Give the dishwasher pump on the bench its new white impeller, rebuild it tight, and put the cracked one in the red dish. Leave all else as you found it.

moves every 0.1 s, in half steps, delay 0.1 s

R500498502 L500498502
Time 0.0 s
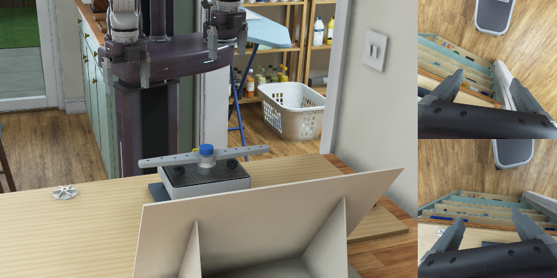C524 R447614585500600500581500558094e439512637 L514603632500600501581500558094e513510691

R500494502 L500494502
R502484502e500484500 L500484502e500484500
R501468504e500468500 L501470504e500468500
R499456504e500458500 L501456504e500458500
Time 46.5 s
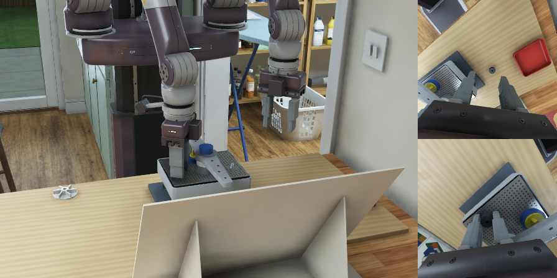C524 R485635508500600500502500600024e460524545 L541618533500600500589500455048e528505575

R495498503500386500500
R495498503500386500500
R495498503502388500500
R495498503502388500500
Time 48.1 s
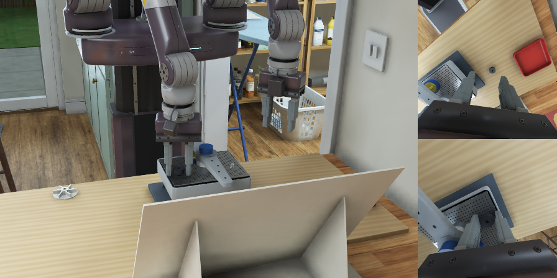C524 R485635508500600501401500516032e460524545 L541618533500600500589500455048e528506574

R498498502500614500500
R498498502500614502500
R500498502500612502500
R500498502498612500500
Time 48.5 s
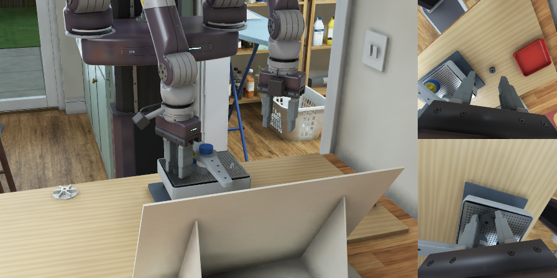C524 R485635508500600501446499584032e460524545 L541618533500600500589500455048e528506575

R500498502498612500500
R498498502500612500500
R498498502502612500500
R498498502500614500500
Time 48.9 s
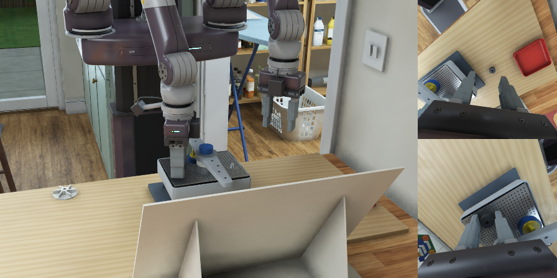C524 R485635508501600500526500597032e460524545 L541618533500600500589500455048e528506575

R500498502500614502500
R500498502500612500500
R500498502500612500500
R498498502500614500500
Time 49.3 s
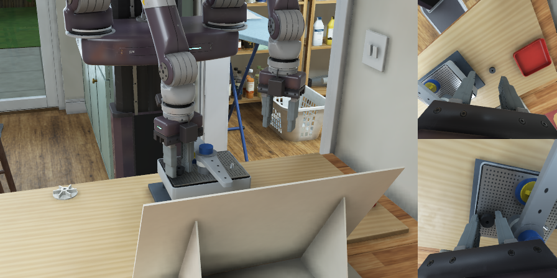C524 R485635508500600500589500545032e460524545 L541618533500600500589500455048e528506575

R498498502500612500500
R498498502500612500500
R498498502500614500500
R500498502500614500500
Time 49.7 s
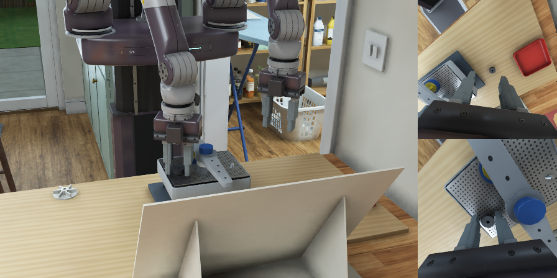C524 R485635508500600500589500454032e460524545 L541618533500600500589500455048e528506575

R500498502500614502500
R498498502500614502500
R498500502498612500500
R498500502498612500500
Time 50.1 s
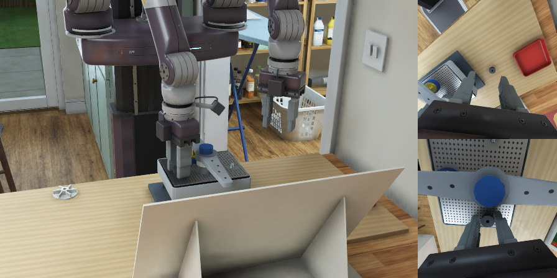C524 R485635508500600500535500406032e460524545 L541618533500600500589500455048e528506575

R500498502500612500500
R500498502500612500500
R498498502500612502500
R497498504500604502500
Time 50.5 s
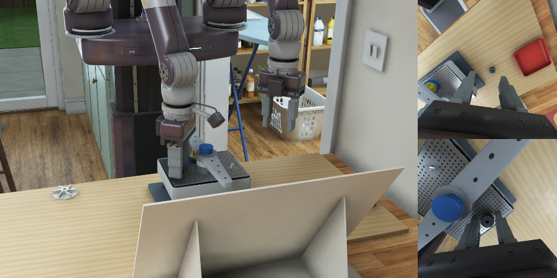C524 R485635508499600500454500411032e460524545 L541618533500600500589500455048e528506575

R500498502498566500500
R500498502498524500500
R498498502500504500500
hold
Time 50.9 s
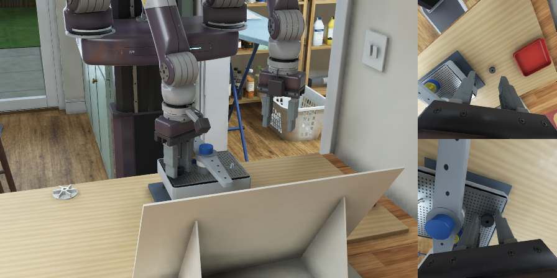C524 R485635508499600500430500429032e460524545 L541618533500600500589500455048e528506575

R498498502500500500468
hold
hold
hold
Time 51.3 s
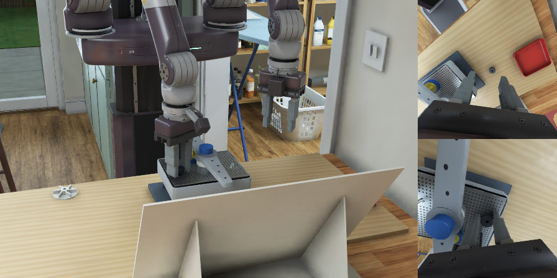C524 R485635508500600500430500429025e460524545 L541618533500600500589500455048e528506575

R498498502500492500500
R498498502500456500500
R498498502500418500500
R498498502500400500500
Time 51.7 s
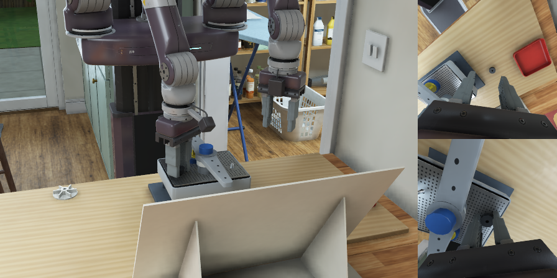C524 R485635508499600500455500411025e461524545 L541618533500600500589500455048e528506575

R500498502500394498500
R500498502500394498500
R500498502500394498500
R500498502500396498500
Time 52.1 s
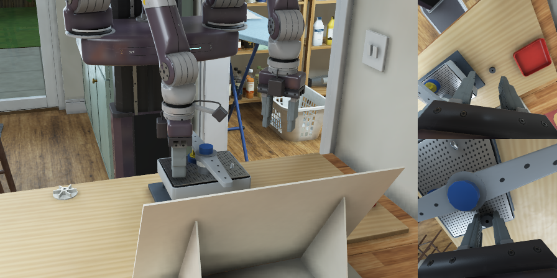C524 R485635508500600499531500405025e460524545 L541618533500600500589500455048e528506574

R499498504502394500500
R499498504502394500500
R499498504502394500500
R499498504502396500500
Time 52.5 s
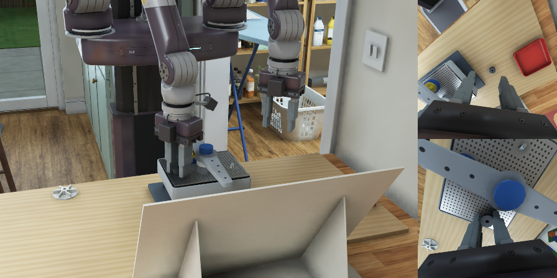C524 R485635507500600499589500455025e460524545 L541618533500600500589500455048e528506575

R497498504502394500500
R497498504502394500500
R497498506502394500500
R497498506502396500500
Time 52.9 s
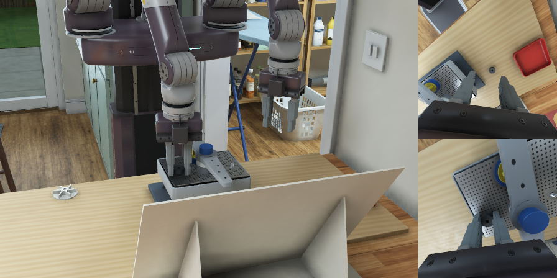C524 R485635507501600499595500531025e460524545 L541618533500600500589500455048e528506575

R497498506502394500500
R495498505502396500500
R495498503502396500500e503500492 Le500502500
R495498503502396500500
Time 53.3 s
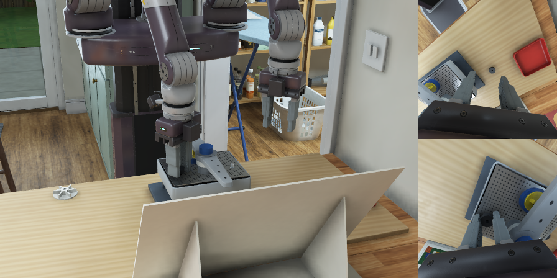C524 R485635508501600500546500589025e460523545 L541618533500600500589500455048e528506575

R495498503502394500500
R495498503502394500500
R495498503502396500500
R495498503502396500500
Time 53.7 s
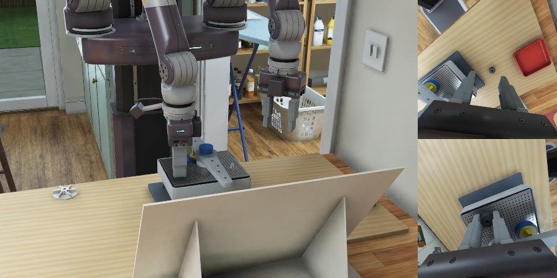C524 R485635508501600500470500595025e461523544 L541618533500600500589500455048e528506575

R496498501502394500500
R496498501502394500500
R496498501500394500500
R496498501500394500500
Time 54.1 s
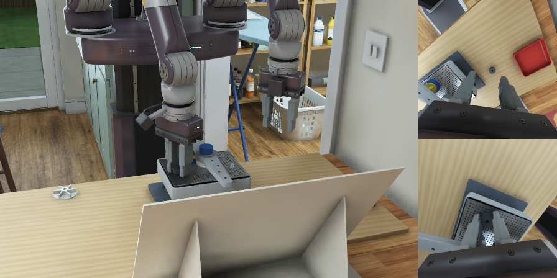C524 R485635508500600500411500546025e461523545 L541618533500600500589500455048e528506575

R496498501500396500500
R496498501500396500500
R496498499500400500510
R496498499500438500508
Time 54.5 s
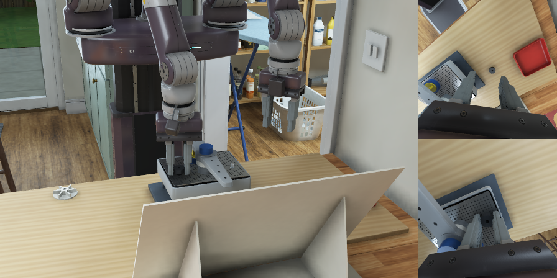C524 R485635508500600500404500473033e461523545 L541618533500600500589500455048e528506575

R498498502500476500500
hold
R500498502500508500500
R500498502500546500500
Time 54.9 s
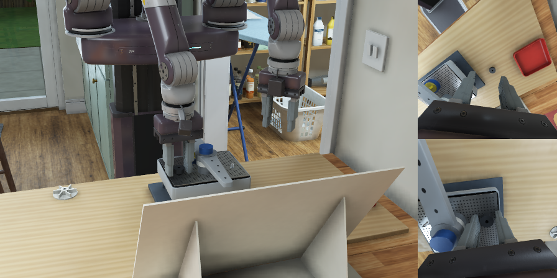C524 R485635508500600500407500464033e461524545 L541618533500600500589500455048e528506575

R498498502500586500500
R498498502500604500500
R498498502500608502500
R500498502500610502500
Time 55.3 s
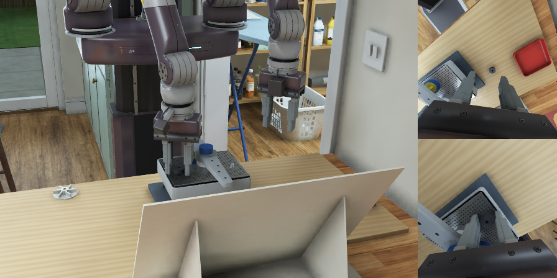C524 R485635508500600501406500534033e461524544 L541618533500600500589500455048e528506575

R500500502500608500500
R500500502500608500500
R498498502500608500500
R498498502500608502500
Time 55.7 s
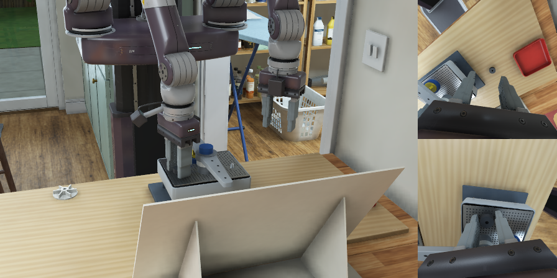C524 R485635508501600501459500591033e460524544 L541618533500600500589500455048e528506575

R498498502500608502500
R500498502500608500500
R500498502498602500500
R498498502500562500500
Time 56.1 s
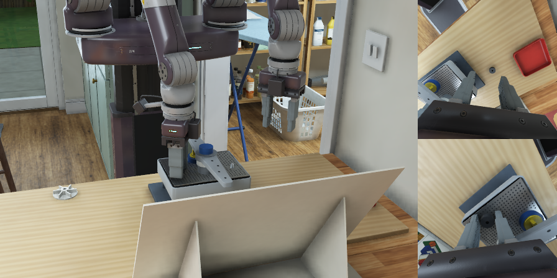C524 R485635508500600500541500591033e460523545 L541618533500600500589500455048e528506575

R498498502500522500500
hold
R500498502500500500467
hold
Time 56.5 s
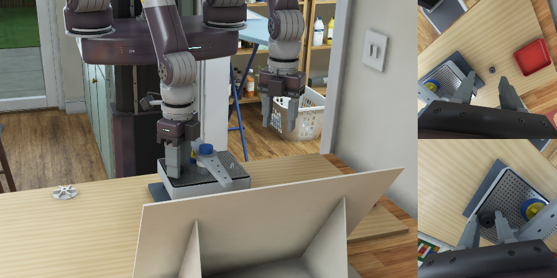C524 R485635508500600500545500589025e460523545 L541618533500600500589500455048e528506575

hold
hold
R500498502500492500500
R500498502500456500500
R500498502500418500500
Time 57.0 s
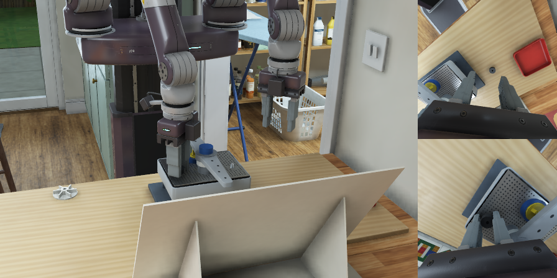C524 R485635508500600500540500592025e460524545 L541618533500600500589500455048e528506575

R500498502500400500500
R500498502500396500500
R500498502500396500500
R499496504500394498500
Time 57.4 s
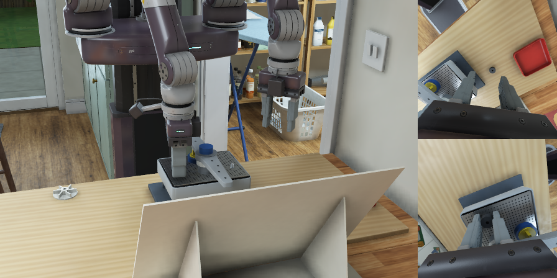C524 R485635508500600500468500595025e461524545 L541618533500600500589500455048e528506575

R499496504502396498500
R499494504502396500500
R497494504500396500500
R497492504500394500500
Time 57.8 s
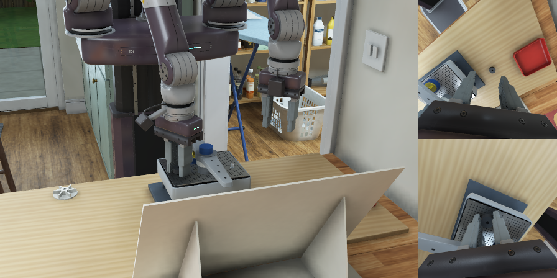C524 R485635508500600500411500545025e461523545 L541618533500600500589500455048e528506575

R497492504500394500500
R497494504500404500500
R497498504502440500500
R497498504502478500500
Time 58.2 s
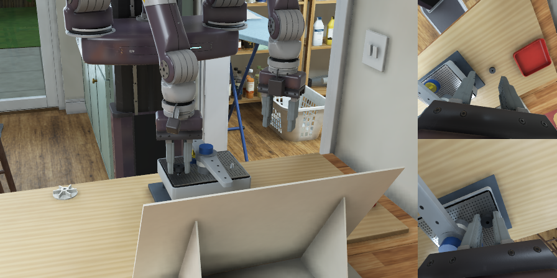C524 R485634508500600500403500475025e461523545 L541618533500600500589500455048e528506575

hold
hold
R497490504
R495480503500502500500 L494498501500502498500
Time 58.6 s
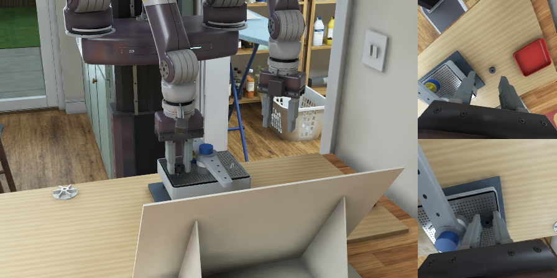C524 R485633508500600500404500471025e460522545 L541618533500600500589500455048e528506575

R482462499500508500500 L475498492500512498500
R463450490500518500500 L452498480500524500500
R434468482500532500500 L428498468500538500500
R411498474500544500500 L409498459500548500500
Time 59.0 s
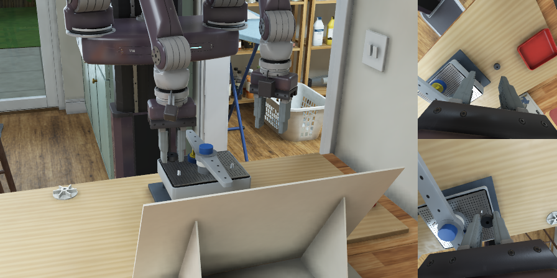C524 R478626506500600500401500484025e455516545 L532618529501600500581500441048e523507572

R407528471500550500500 L401498458500552500500
R415548473500552502500 L401498458500552502500
R424560478500550502500 L405500459500550502500
R430564481498548502500 L409500461498550502500
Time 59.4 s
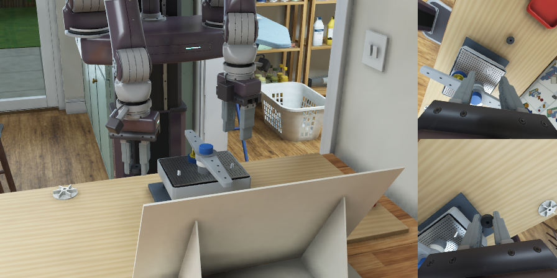C524 R459635500500600501402500521025e445522538 L511618520501600501553500415048e511510568

R444554485498538502500 L426498470498542502500
R459540490498528502500 L445498479500530500500
R478522497498516500500 L471498489500516500500
hold
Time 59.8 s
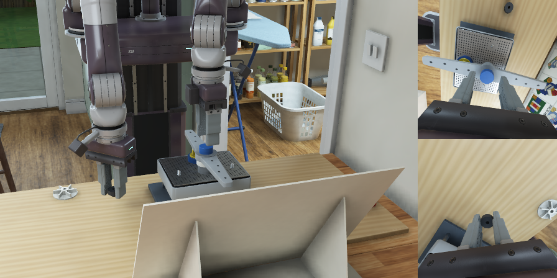C524 R450644497500600501409500542025e440529534 L499618514501600500532500405048e504514565

hold
hold
L502498502
hold
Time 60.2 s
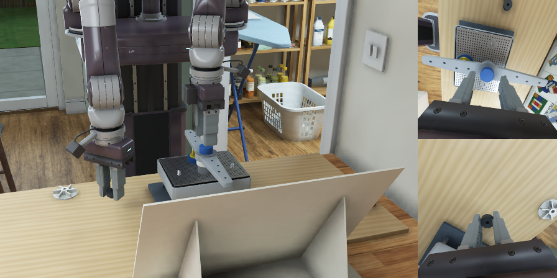C524 R450644497500600500409500542025e440528534 L499618514501600500532500405048e504514565

R502498500 L502498502
hold
hold
L502498502
hold
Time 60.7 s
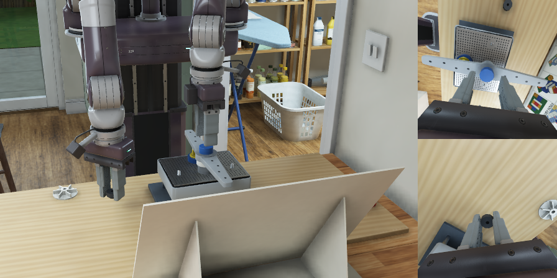C524 R450644497500600500409500542025e440529534 L500618514501600500532500405048e505513565

hold
R502518502 L499522504
R502538502 L499542504
R502546502 L501534504
R500542502 L502512502498500502460
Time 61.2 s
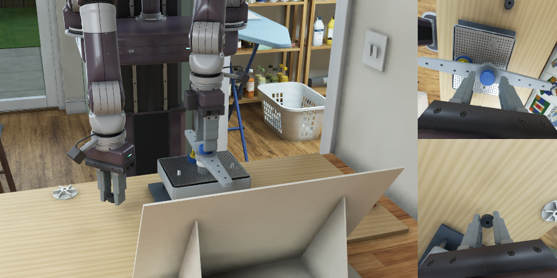C524 R450650497500600501409500542025e441534532 L500624515501600501532500405048e504517563

R500532502 L500502502498500502460
R499524504500500500516 L499498504500500500467
R501512504
hold
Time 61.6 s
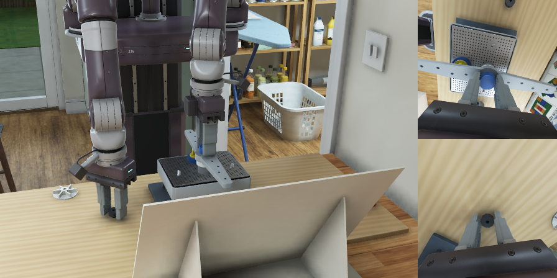C524 R450657497500600501409500542041e441540531 L500625514500600500532500405031e504518563

R500498500
R500496500 L502494502
R500482502 L502476502
R502466502 L500450502
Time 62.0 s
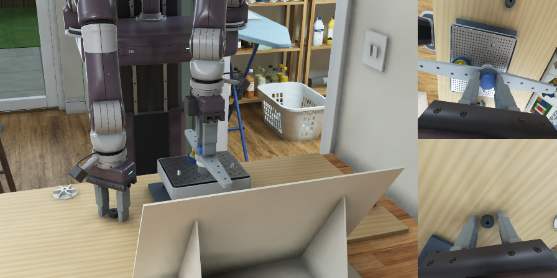C524 R450655497500600501409500542041e441538532 L500622514500600500532500405031e505516564

R501462504 L499430504
R499466504 L499424504
R499478504 L502446502
hold
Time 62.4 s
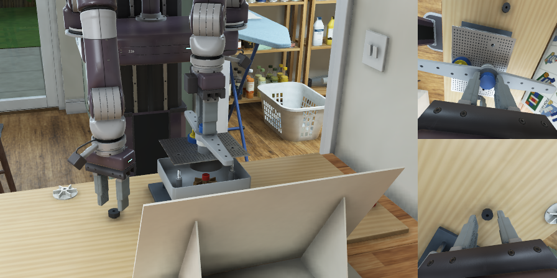C524 R450649497500600501409500542041e440533533 L500610515500600500532500405031e505509568

hold
L500496500
hold
R499496504498500502493
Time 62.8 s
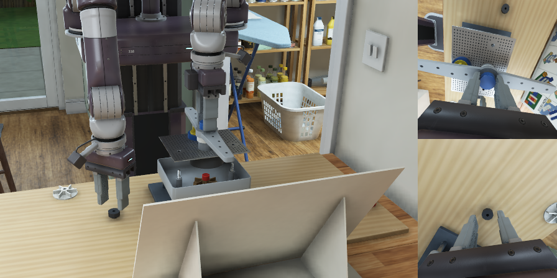C524 R450649497500600501409500542041e440533533 L500610514500600500532500405031e505508568

R509486505498514502500 L514496516
R521474509500536500500 L537496536
R538456514500564500500 L562496554
R552438518500590500500 L578494569
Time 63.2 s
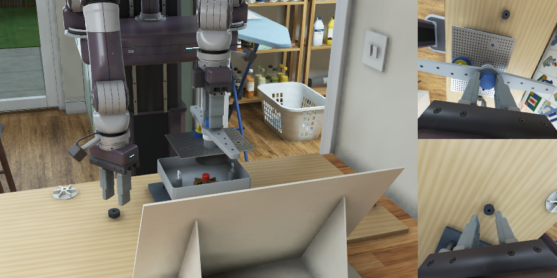C524 R454644498500600500423500564034e443529535 L506610520500600499531499405031e509505572

R561430522500604500500 L585494576
R565430524500608500500 L585494578
R571446525502610500500 L585494578
R577470526502610500500 L584494574
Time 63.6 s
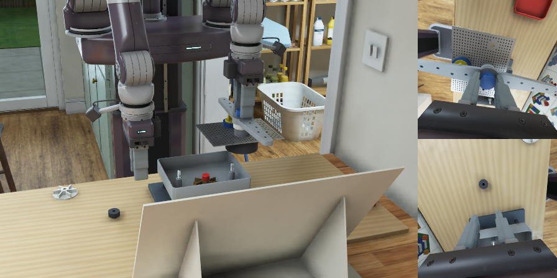C524 R470630503500600500501500600034e450519542 L527610538500600499532499405031e519498580

R585486527500610500500 L584500574
R588498530500608500500 L584504574
R590502530500610498500 L576528569
R588504530500608498500 L562558556
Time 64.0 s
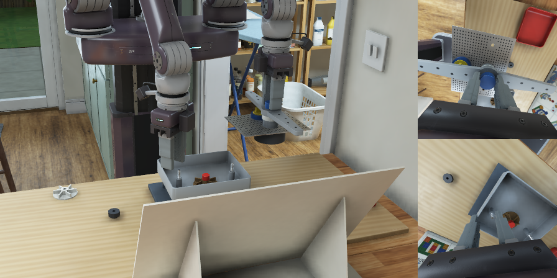C524 R489630509500600500573500568034e461520547 L544614552499600499532500405031e529496587

R575504524500592498500 L544572543
R556504519500568500500 L530564529
R531500511500540498500 L516542517
R509498505500516498500 L503516509500500498500
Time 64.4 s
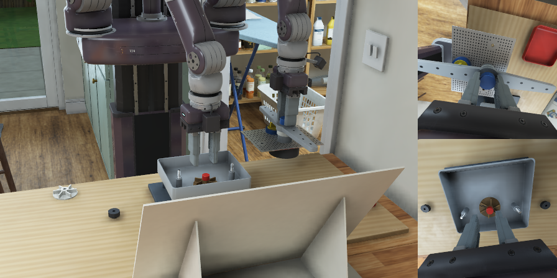C524 R500631512500600500595500532034e468523550 L550626557500600500532500405031e536504583

hold
hold
hold
hold
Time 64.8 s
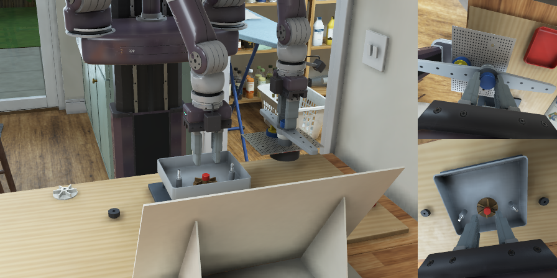C524 R500630512500600500595500531034e468523550 L549626558500600500532500405031e536505583

hold
R496500501
L496496501
hold
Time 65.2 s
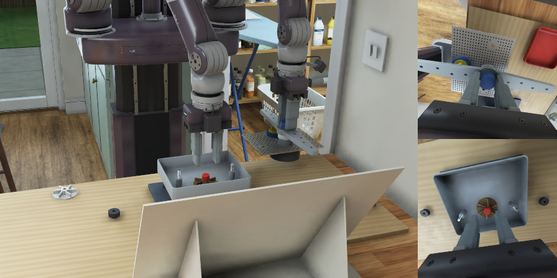C524 R500631512500600500595500531034e468524549 L549627558500600500532500405031e536505583

hold
hold
R498522502 L498522502
R498544502 L498548502
R500548502 L498552500
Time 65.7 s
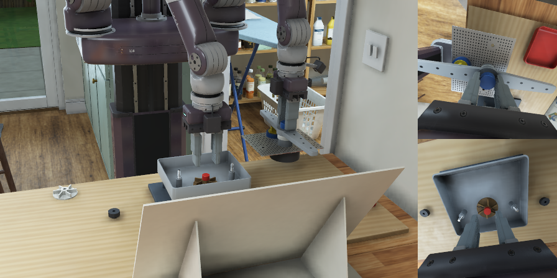C524 R500634513500600500595500531034e469527548 L549630558500600500532500405031e538509580

R500536500 L498538500
R497518504 L497518504
R495504503 L497502504
hold
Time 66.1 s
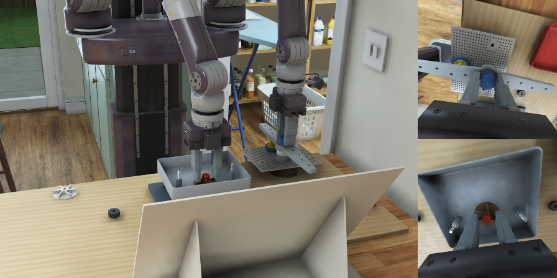C524 R500641512500600500595500531034e470531548 L549637557500600500532500405031e539513577

R498498502500500500466 L497502504500500500517
L497502504
hold
hold
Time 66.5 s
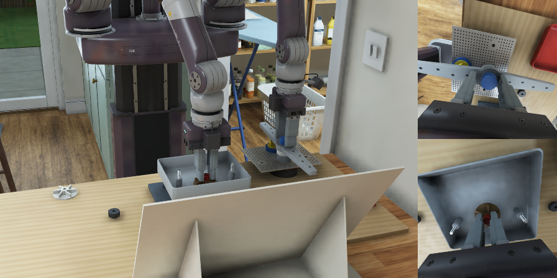C524 R500641513500600500595500531016e470531548 L549638558500600500532500405048e539514577

R498496500 L498494500
R498490500 L498474502
R498480500 L498456502
R498472500 L498464502
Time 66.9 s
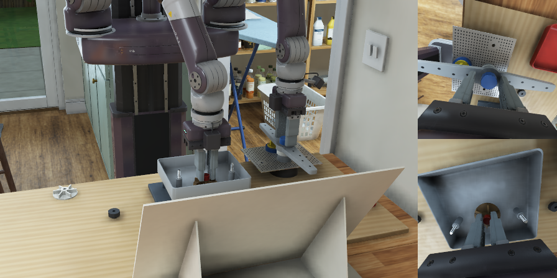C524 R500641513500600500595500531016e469530548 L549635558500600500532500405048e538510579

R498470502
R497486504
hold
hold
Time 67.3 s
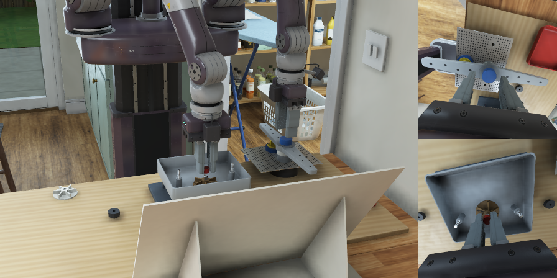C524 R500636513500600500595500531016e469528548 L549631558500600500532499405048e538509580

L498498502
hold
hold
L495496503
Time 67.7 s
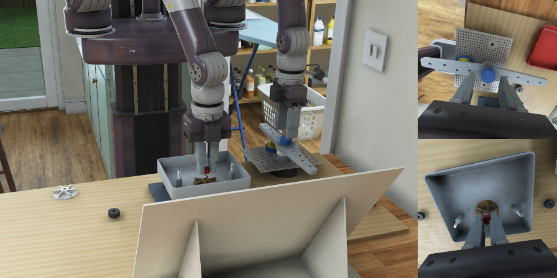C524 R500636513500600500595500531016e469528548 L549632558500600500532500405048e538509580

R497496504
hold
R498498502
hold
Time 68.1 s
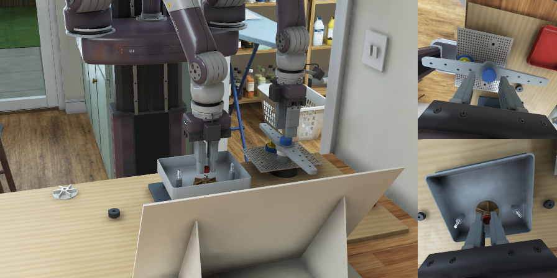C524 R500636513500600500595500531016e469527549 L549631558500600500532500405048e537508580

hold
R487498534
R476502565
R475514571
R481526560
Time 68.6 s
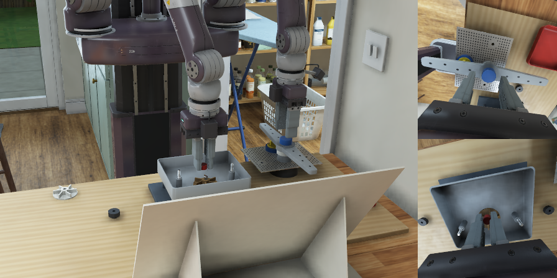C524 R497637521500600500595500531016e469523553 L549631558500600500532500405048e537508580

R489534535
R494534511500500500516
R498522502
hold
